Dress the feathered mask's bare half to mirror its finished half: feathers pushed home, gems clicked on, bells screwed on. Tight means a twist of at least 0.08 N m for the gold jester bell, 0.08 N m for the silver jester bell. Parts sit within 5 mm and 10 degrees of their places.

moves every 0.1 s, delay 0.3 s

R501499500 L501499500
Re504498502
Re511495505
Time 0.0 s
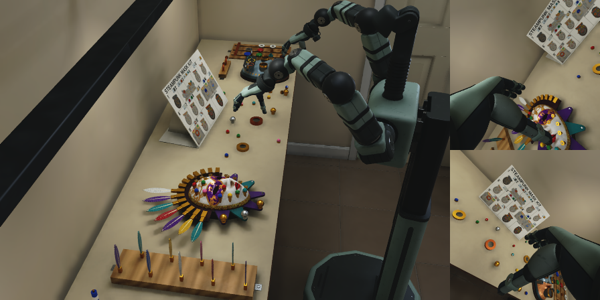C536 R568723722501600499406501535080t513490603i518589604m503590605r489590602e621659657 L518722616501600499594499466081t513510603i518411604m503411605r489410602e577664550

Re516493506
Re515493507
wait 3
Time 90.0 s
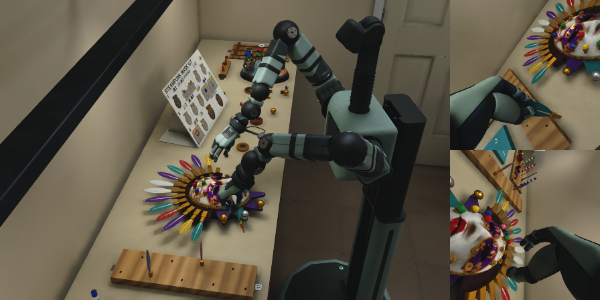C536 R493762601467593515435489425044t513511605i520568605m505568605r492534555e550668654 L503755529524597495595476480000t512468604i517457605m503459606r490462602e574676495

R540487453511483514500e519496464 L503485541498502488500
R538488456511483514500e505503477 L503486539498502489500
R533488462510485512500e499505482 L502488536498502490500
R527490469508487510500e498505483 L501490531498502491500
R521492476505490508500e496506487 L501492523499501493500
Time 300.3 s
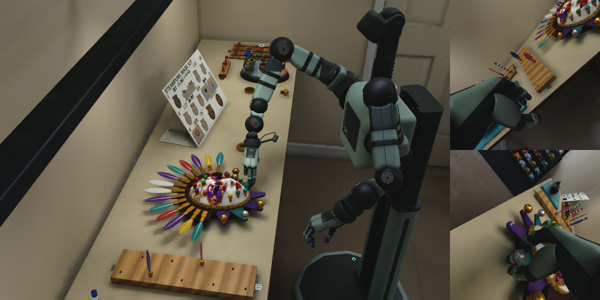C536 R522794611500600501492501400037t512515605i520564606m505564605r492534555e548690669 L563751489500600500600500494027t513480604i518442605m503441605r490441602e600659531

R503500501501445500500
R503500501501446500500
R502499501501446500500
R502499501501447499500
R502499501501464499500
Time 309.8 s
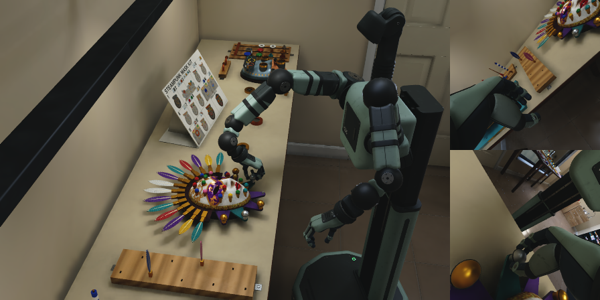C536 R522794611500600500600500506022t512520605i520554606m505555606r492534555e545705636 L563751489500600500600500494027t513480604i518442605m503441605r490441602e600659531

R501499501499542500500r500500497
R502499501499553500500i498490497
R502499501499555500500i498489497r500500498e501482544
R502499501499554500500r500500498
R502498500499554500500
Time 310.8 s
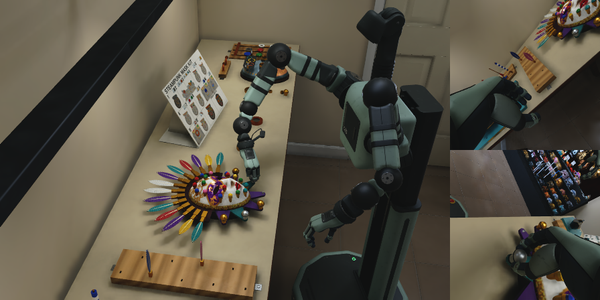C536 R522795611500600500521500402018t511523605i521553606m505554605r492534550e546693664 L563751489500600500600500494027t513480604i518442605m503441605r490441602e600659531

R501499500499554500500r500501499e503490484
R501499500500550500500e500496479
R502499500500547500500e495505479
R502499500500545500500e494508468
R501499500500543500500t505516495m499492497r500501499
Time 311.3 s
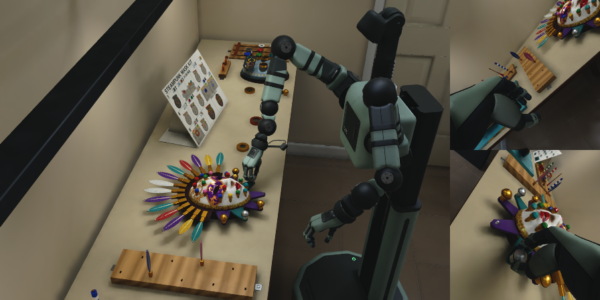C536 R522795611500600500429500429018t511523605i521553606m505555605r492534548e550687666 L563751489500600500600500494027t513480604i518442605m503441605r490441602e600659531

R501499500500543500500
R501499500500547500500
R501499500500552500500
R501499500500555500500
R501499500500556500500
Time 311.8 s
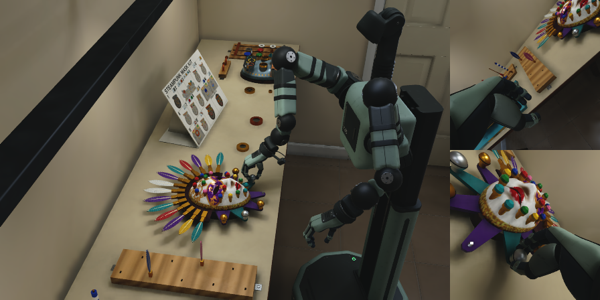C536 R522795611500600499400500503018t513523605i521553606m505554605r492536547e549689647 L563751489500600500600500494027t513480604i518442605m503441605r490441602e600659531

R501499500500555500500e505520468
R502499500500552499500e507518471
R502498500500533499500
hold
R502498500499502500500
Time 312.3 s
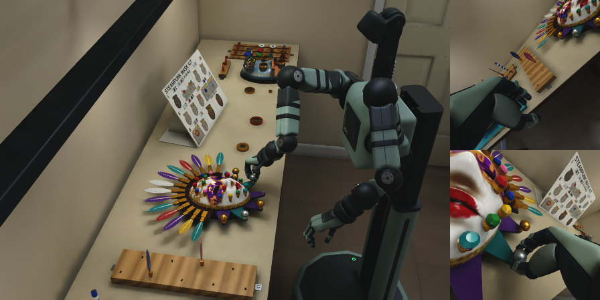C536 R521795611499600500448500585018t513523605i521553606m504554605r492536547e552697627 L563751489500600500600500494027t513480604i518442605m503441605r490441602e600659531

Rt502514496m501495498r500501500
Rt501512497i498491497m501496498
Rt501509498i498493498m500497499
R501499500500499500500t500503499i499497499m499498499r500499500
R501499501500498500500t500499500i500499500m499499500r500499500
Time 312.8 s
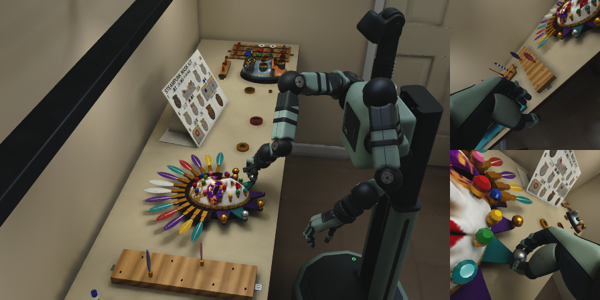C536 R522795611499600500466500594018t514523605i521553606m505554605r492536547e553700623 L563751489500600500600500494027t513480604i518442605m503441605r490441602e600659531

R501499501500498500500i501500500m499500500
R501499501500495500500t500499500i500501500m500501500
R501499501500477500500
R501499501500458500500t500497500i499503500m500503500
R502499501500448500500t500494500i499507499m501507500r500499502e499479522
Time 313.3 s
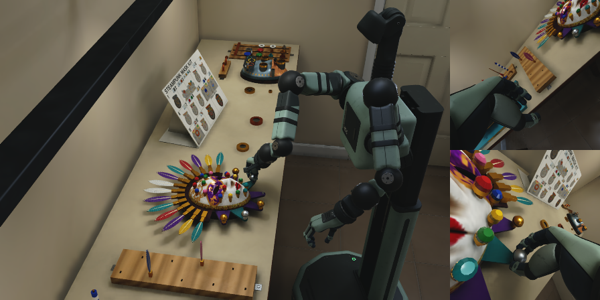C536 R521795611499600500463500593021t513521605i521555607m504555606r492536547e553700623 L563751489500600500600500494027t513480604i518442605m503441605r490441602e600659531

R502499501500446500500t500493500i500510499m501511499r500499504e493484532
R501499501500445500500t500495500i500507499m501506500r500499507
R500499501500447501500t499498500r500499505
R500499501500452501500m500499500r500499504e497487542
R500499501500457501500r500500502e501488538
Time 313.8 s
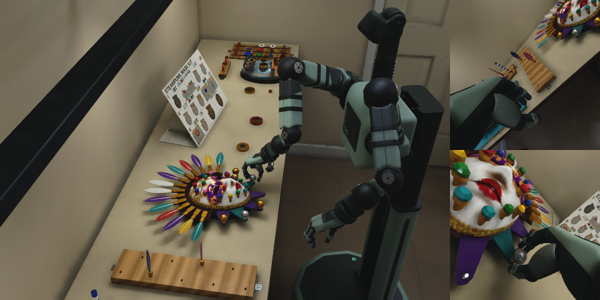C536 R522795611500600500407500537035t513515605i520563606m505564605r492535549e553691632 L563751488500600500600500494027t513480604i518442605m503441605r490441602e600659531

R501499501500459501500r500500502
R501499500500459501500i500499500
R500499501500458500500
R500499501501454500500
R501499500501448500500
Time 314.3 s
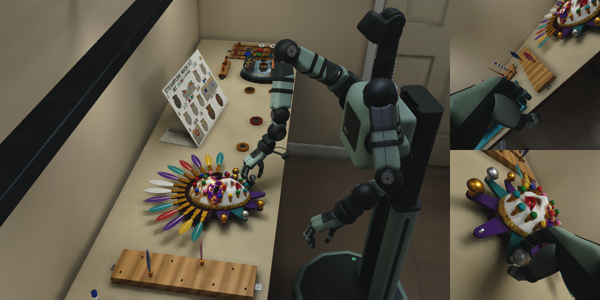C536 R522795611500600500411500455038t512514605i520565605m505564605r492534555e551685654 L563751488500600500600500494027t513480604i518442605m503441605r490441602e600659531

R501500500500445501500
R501500500500445501500
R501499500500445500500
R502499501501445500500
R502500501501445500500
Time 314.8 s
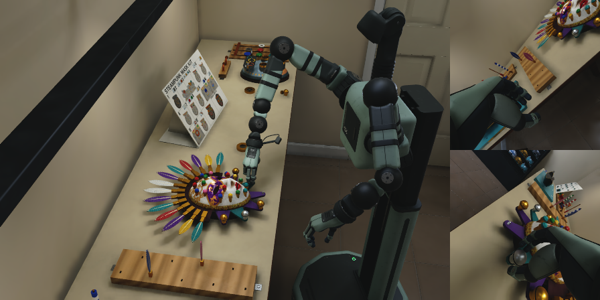C536 R522795611499600500480500402037t512514605i520564605m505564605r492534555e549689670 L563751489500600500600500494027t513480604i518442605m503441605r490441602e600659531

R502500501501445500500
R502499501501445500500
R502499502501446500500
R502499501501446500500
R502500501501446500500
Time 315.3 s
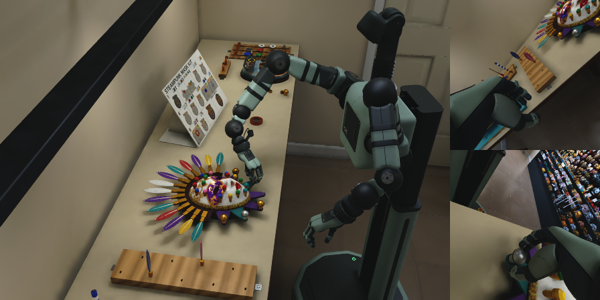C536 R522795611499600500572500431037t512514605i520564605m505564605r492534555e545697657 L563751489500600500600500494027t513480604i518442605m503441605r490441602e600659531

R502499501501461500500
R502499501500483500500
hold
R501500503
Rt500501500i500499500
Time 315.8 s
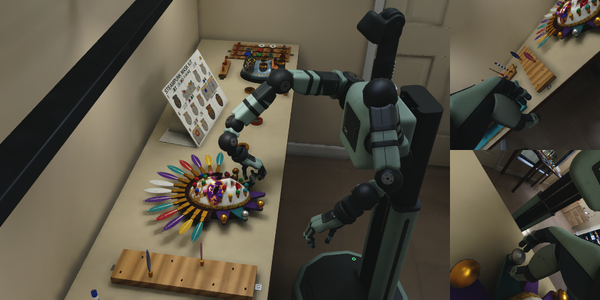C536 R522794611499600500600501509037t512514605i520564605m505564605r492534555e546704636 L563751488500600500600500494027t513480604i518442605m503441605r490441602e600659531

R501500502500502500500t500505500i500496500m500496500
R501500502500503500500i500495500m500495500
R501500502t500505500i500495500
R501500502500501500500t500505500i500495500m500495500
Rt500505500i500495500m500495500
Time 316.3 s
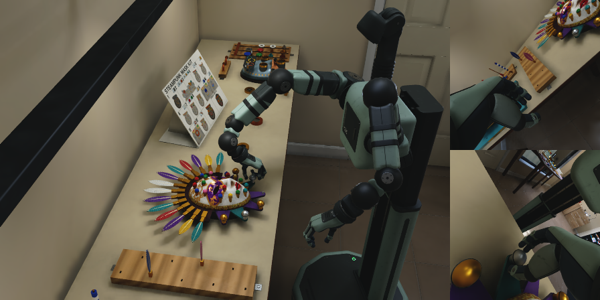C536 R522795612500600500600500508033t512516605i520562605m505563605r492534555e546705636 L563751489500600500600500494027t513480604i518442605m503441605r490441602e600659531

Rt500505500i500495500
Rt500500499i500495500m500495500
Ri500495500m500501500
Rt500504499i499499499m500499499
R501499501500501500500t501512498i499497499m500497499r500500499
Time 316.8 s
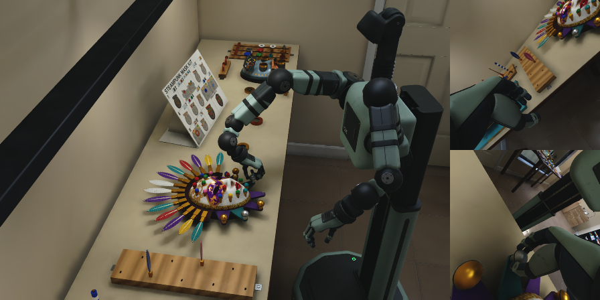C536 R521795612500600500600500506021t512521605i520555605m505557605r492534555e545705636 L563751489500600500600500494027t513480604i518442605m503441605r490441602e600659531

R501499501500516500500t501516497i499496498m500494498r500500497
R501500501500538500500t501513497
R501499501499551500500t501513497i499494498
R501499501499554500500m500494498r500500498e499485546
R501499500499555500500r500500498
R501499500499555500500t501513496m500493497r500500498
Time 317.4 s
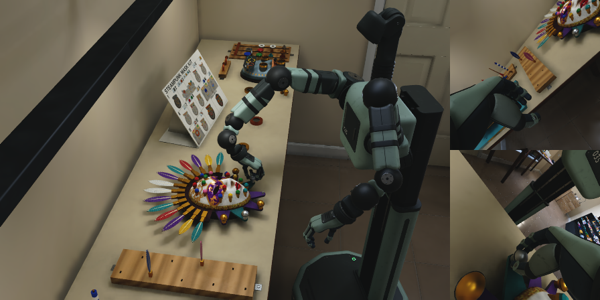C536 R521795612500600500598500480018t513523604i520553605m505556605r492534553e544703643 L563751488500600500600500494027t513480604i518442605m503441605r490441602e600659531

R500499500499554500500i499493498r500500498
R500499500499554500500m499492497r500500498
R499498500500555500500t501515496i498492498r500500498
R499498500500555500500r500501498
R499499501499555501500
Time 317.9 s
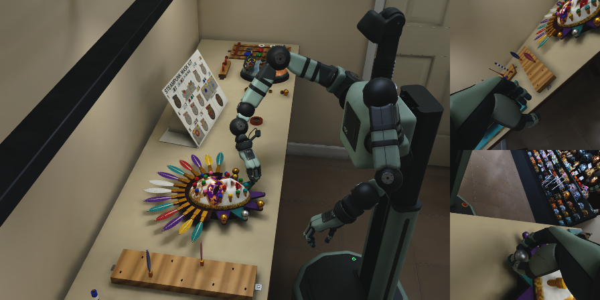C536 R522795612500600500536500407018t513524604i520553605m506556605r492534550e546694665 L563751489500600500600500494027t513480604i518442605m503441605r490441602e600659531

R499499501499554501500t501514496e503491491
R499499502500550500500e500494481
R499499502500546500500m500491497r500501499e497500478
R499499502500543500500
R499499503500543500500e500500452
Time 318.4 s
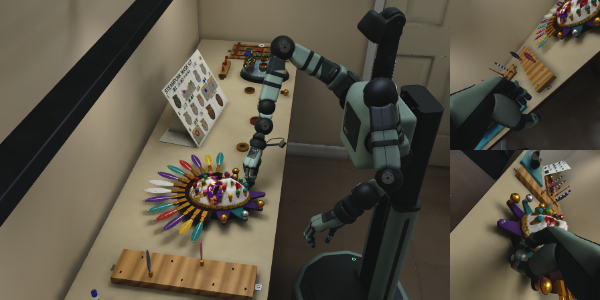C536 R522795611501600500441500420018t513525604i520554606m505556605r492535548e549688669 L563751489500600500600500494027t513480604i518442605m503441605r490441602e600659531

R499499503500543501500
R500499503500546501500
R500499503500550500500
R500499504500554500500
R500499504500555500500
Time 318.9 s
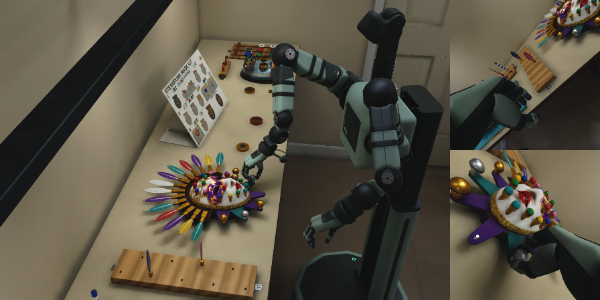C536 R522795611501600500401501487018t514524605i520554605m505555605r492536547e550688649 L563751488500600500600500494027t513480604i518442605m503441605r490441602e600659531

R501499504500555500500
R501499504500555500500t499515495m500493497e503522473
R502499503500543500500e504516479
R502498503500521500500
hold
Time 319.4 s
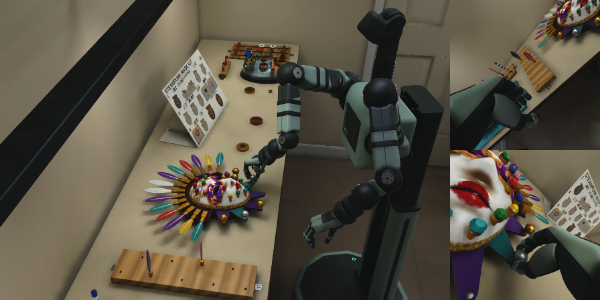C536 R521795611500600500433500574018t514523605i520553605m505555605r492536547e552696628 L563751488500600500600500494027t513480604i518442605m503441605r490441602e600659531

R502499503500500500500
hold
hold
R501498502500498500500t499508498i499496499m500497499
R500498501500497500500t500499500i500499500m500499500
